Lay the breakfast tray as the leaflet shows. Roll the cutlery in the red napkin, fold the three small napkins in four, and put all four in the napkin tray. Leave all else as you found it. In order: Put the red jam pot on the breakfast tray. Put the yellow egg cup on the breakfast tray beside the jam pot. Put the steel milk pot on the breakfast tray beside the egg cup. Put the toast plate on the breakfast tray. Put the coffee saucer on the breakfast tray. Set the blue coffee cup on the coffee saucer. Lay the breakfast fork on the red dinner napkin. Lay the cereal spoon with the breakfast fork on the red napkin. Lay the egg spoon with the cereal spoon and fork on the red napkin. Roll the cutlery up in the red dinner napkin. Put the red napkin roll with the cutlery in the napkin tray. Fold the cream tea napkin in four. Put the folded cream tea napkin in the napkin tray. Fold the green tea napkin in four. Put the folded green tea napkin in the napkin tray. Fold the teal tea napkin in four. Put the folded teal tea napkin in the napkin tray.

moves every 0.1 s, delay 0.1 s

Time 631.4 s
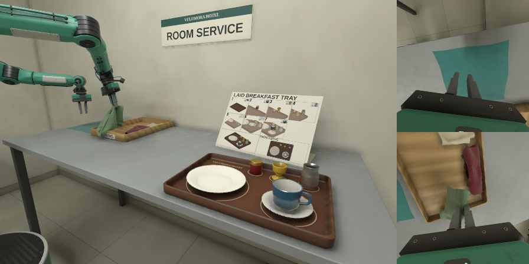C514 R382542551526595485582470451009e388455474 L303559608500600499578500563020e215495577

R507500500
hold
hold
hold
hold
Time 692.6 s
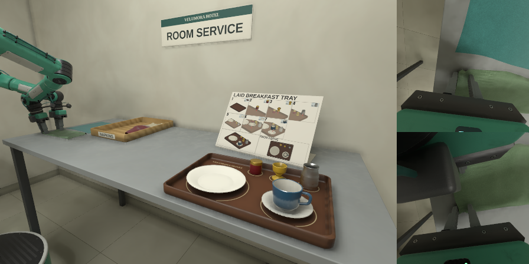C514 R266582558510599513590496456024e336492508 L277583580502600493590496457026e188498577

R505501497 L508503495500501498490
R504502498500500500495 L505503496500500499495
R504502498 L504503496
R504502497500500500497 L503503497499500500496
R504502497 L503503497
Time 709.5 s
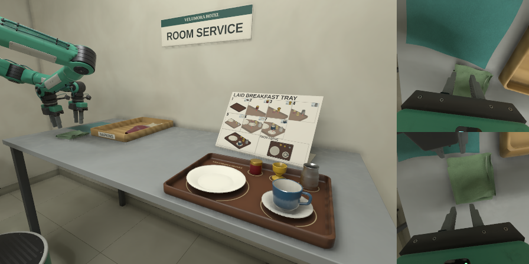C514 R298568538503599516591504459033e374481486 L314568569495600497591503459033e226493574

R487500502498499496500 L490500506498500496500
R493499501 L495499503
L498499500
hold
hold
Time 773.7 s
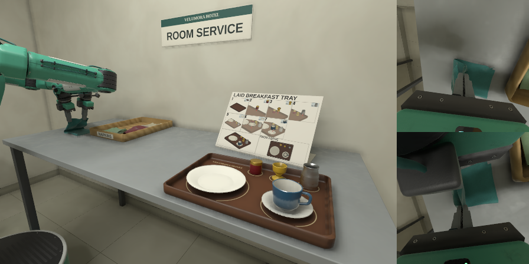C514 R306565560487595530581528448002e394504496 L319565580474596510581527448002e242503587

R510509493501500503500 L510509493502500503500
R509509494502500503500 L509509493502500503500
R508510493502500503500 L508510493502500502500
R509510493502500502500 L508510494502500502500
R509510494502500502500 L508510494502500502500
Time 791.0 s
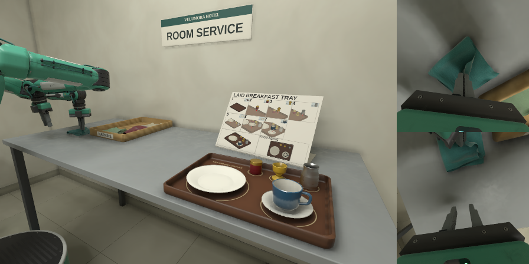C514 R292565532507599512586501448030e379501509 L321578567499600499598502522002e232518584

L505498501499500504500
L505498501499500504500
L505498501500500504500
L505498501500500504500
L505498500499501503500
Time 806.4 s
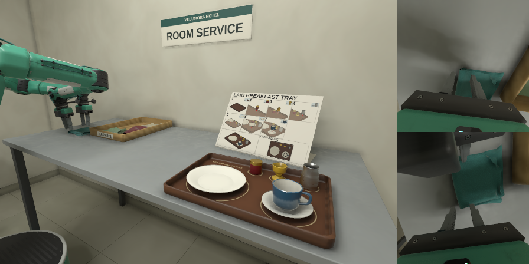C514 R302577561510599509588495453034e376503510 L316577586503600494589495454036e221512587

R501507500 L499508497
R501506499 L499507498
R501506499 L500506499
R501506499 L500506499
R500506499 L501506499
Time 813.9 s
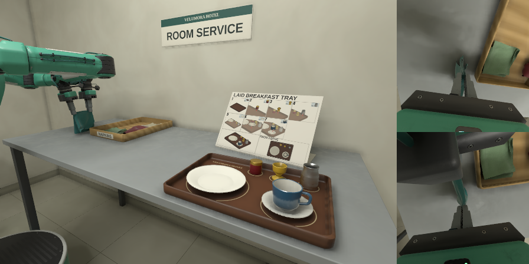C514 R317552554516599507588489454003e389486504 L330552577506599490588490454008e234503589

hold
R501492500 L502493500
R503485501 L504485501500500499500
R504480502501500499500 L505480502
R504479502 L505480502
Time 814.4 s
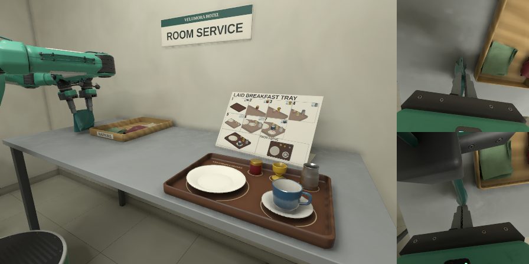C514 R318547555516598508588489454003e389483503 L331547578507599490588489454008e235500589

R504479503 L505480502
R504480503500501499500 L505480502500500499500
R504482502 L505483501
R503486501500500499500 L504487500500501499500
L502492500
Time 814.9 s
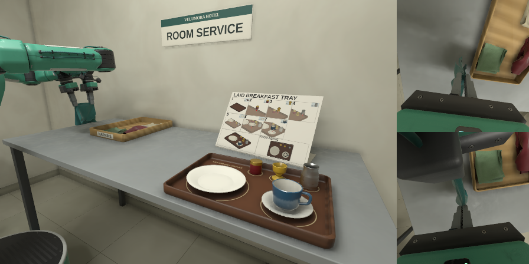C514 R320539556517598508587488453003e390478503 L334539579508599490588488453008e237496589

R500497499 L500496500500500500500
hold
hold
hold
hold
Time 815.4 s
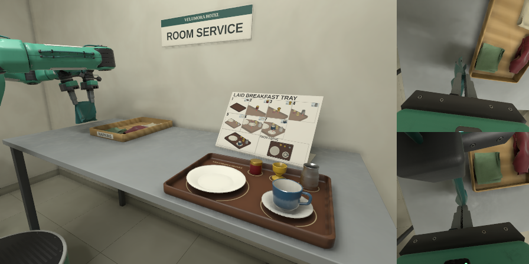C514 R320538556518598508588488453003e390477503 L334537580508599489587488453008e237496589

hold
hold
hold
B501499500
B505492500
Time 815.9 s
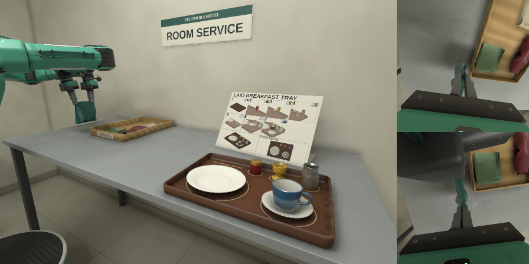C514 R320538556518598508588488453003e390477503 L334537580508599489587488453008e237496589

B514480500
B523468500
B529459500
B530456500
B527460500
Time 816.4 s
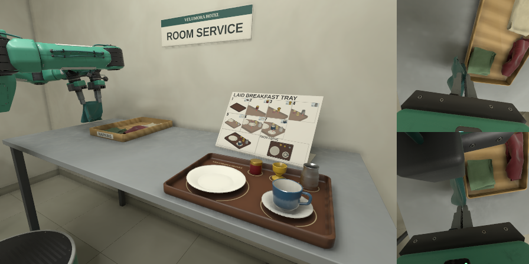C514 R338538558518598508588488453003e410478504 L352538581508599489588488453008e258496590

B522469500
B512483500
hold
hold
hold
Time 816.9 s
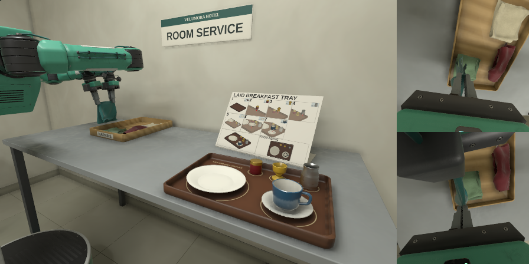C514 R351538558518598508588488453003e420477505 L365537581508599490588488453008e267496591

hold
hold
hold
hold
hold
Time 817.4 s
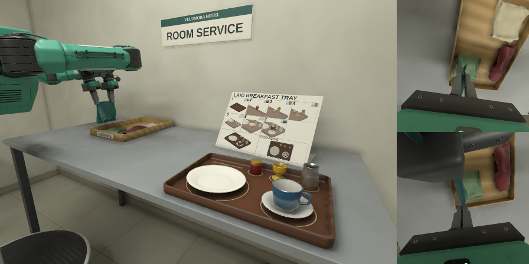C514 R351538558518598508588488453003e420478505 L365538581508599489587488453008e268496591

hold
R500499499
hold
hold
hold
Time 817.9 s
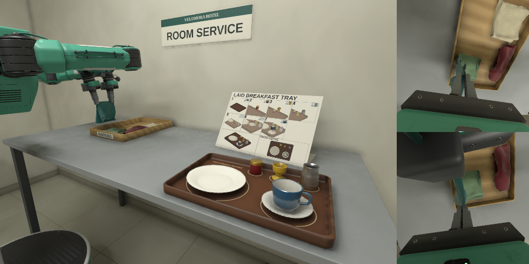C514 R351538558518598508588488453003e420477505 L365537582508599489587488453008e268496591

hold
hold
hold
hold
hold
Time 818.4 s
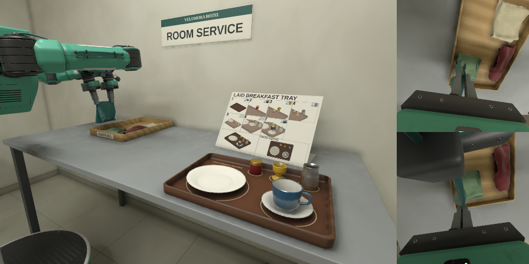C514 R351538558518598508588488453003e420477505 L364537581508599489587488453008e268496591

hold
R507499502500500499500 L507499502500500499500
R515500505499501498500 L515500505499501498500
R521500508499501498500 L522500508499501498500
R523500509499501498500 L524500508499501498500
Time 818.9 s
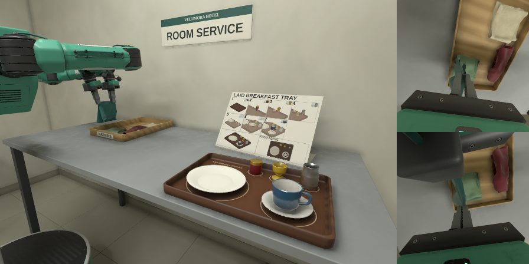C514 R356538560520598507587486453003e422477504 L370538584510599488587486452008e272496590

R523499509499501497500 L524499509499500497500
R523499508499501497500 L523500509499500497500
R522499509499501497500 L522500509499501497500
R522500509499501497500 L523500509499501497500
R522500509499501497500 L523500508499501497500
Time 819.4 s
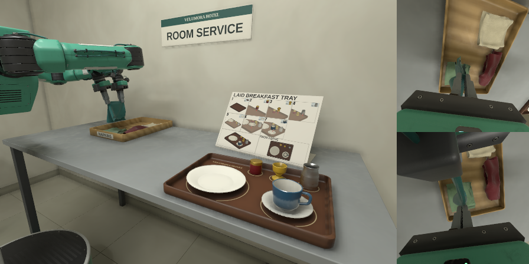C514 R367538565524597504585481451003e424476501 L381538588514598485586481452008e282496587

R522501508499501498500 L522501508500501497500
R521501507498500498500 L521501507500501497500
R520502506498500497500 L520501507499500497500
R518502506499501497500 L519502506499500497500
R518503506499501497500 L518503506499500497500
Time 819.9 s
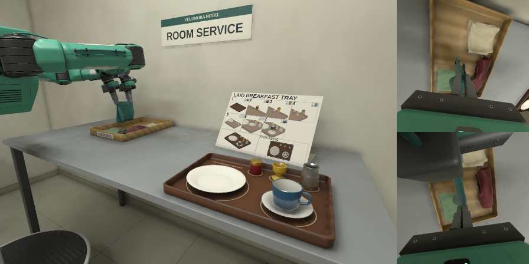C514 R378539569528596501584476451003e426476500 L393539593518597483584476451008e292496583

R518503506499500497500 L518504505499500497500
R518504505499500497500 L518504505499501497500
R518504505499501498500 L518504505499501498500
R517504505499501498500 L518503505499500498500
R515503504499500498500 L517503504500500498500
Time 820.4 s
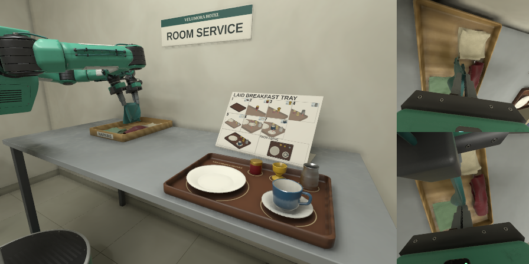C514 R388542573532595499582472451003e426477499 L403542596522596480582471451008e303495577

R512502503499500498500 L513502504500500498500
R507500502 L506500502500500498500
hold
L498499499
hold
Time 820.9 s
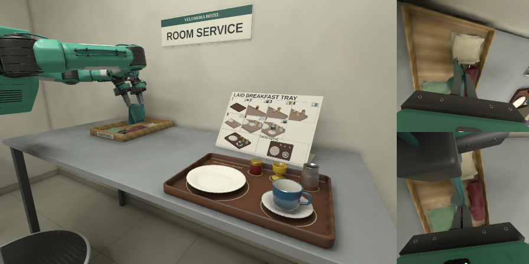C514 R393543574534594498582469451003e427477499 L408543597524595480581469451008e307495574

hold
hold
hold
R498499499 L497499499
hold
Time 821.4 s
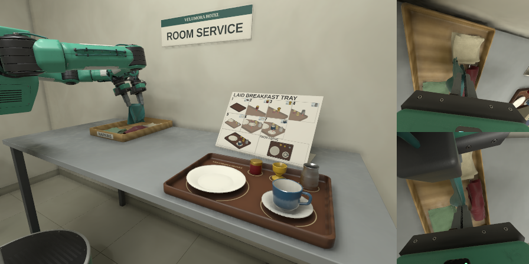C514 R393543574534594498582469451003e427477499 L408543597524595480581469451008e307495574

hold
hold
hold
hold
L499498499
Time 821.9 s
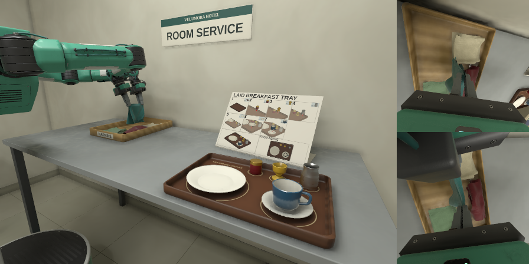C514 R392543574534594498582469451003e426477499 L407543597524595480581469451008e306495575

hold
hold
hold
hold
R502505497500500499500 L502505497
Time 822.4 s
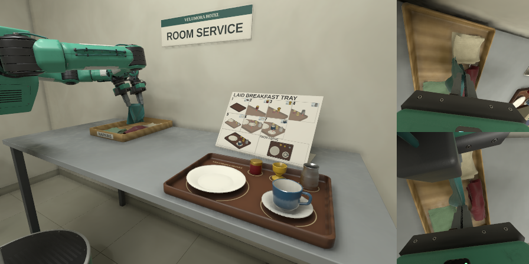C514 R392543574534594498582469451003e426477499 L407543597524595480581469451008e306495575

R505511496 L505511495499500499500
R507515495499500498500 L507515494
R508514495 L506515495499500499500
R505514496499500498500 L504514496500500498500
R503514497 L502513497500500498500
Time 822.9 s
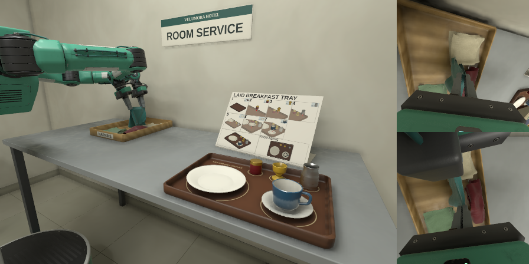C514 R396550572536593496581467451003e428480498 L411550595526594478581467451008e310498572

R499513499 L499513499
R497512501500500499500 L496513500499500499500
R494512503 L493512503
R491512504 L490511505
R488512505499500500500 L488511505
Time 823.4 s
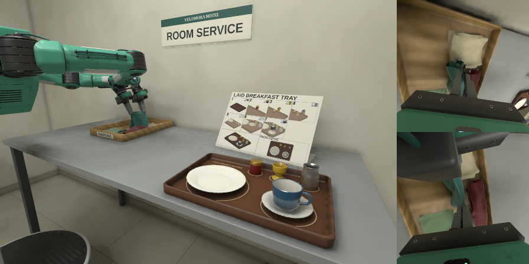C514 R394557574537593496580466451003e425484500 L409557596527594478580465452008e308502572

R487511505 L487511505
R488510506500500499500 L487510506
R488511506 L487510506
R488511506 L487511505500500499500
R487511506 L487511505
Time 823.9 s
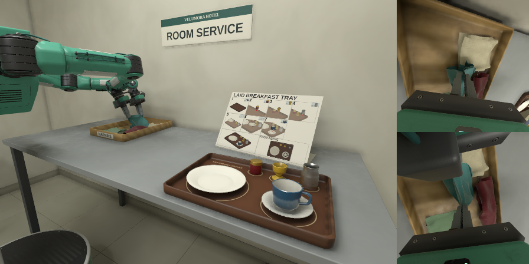C514 R388564577538593495580465452003e420488505 L403564600527594477580465452008e302507575

R487510506 L487511506
R487510506 L487510506
R488511506 L487510505
R488511506 L487510506
R488510506500500499500 L487510506
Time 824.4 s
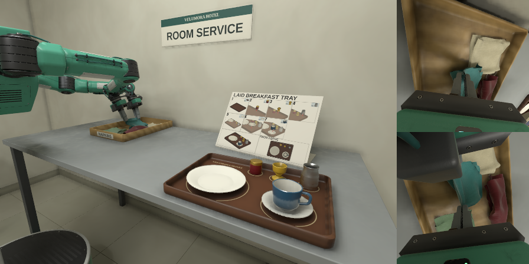C514 R383569581538593495580465452003e413492510 L397569603528593477580465452008e296510577

R487509506 L487510506
R488509505 L487509505
R489508505 L489507504
R491506505500500500500 L490506504
R490506505 L490506505
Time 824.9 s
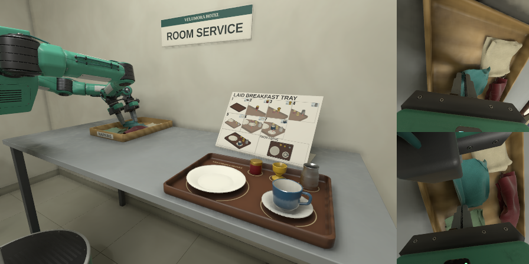C514 R377574584538592495580464452003e407495514 L392574607528593477580465452008e292513579

R490506504 L489506505
R490506504 L489505505
R490505504 L490505504
R491505504 L491505503
L495503501
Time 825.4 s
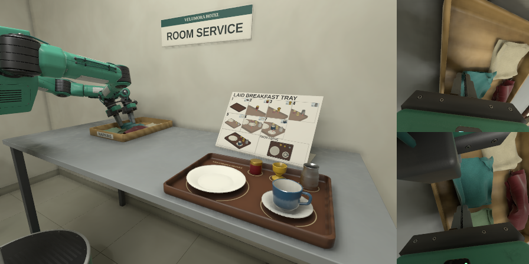C514 R371578587538592495580464452003e401498517 L386578610528593477580465452008e288515580

R498500500 L498500500
R500499499
hold
hold
hold
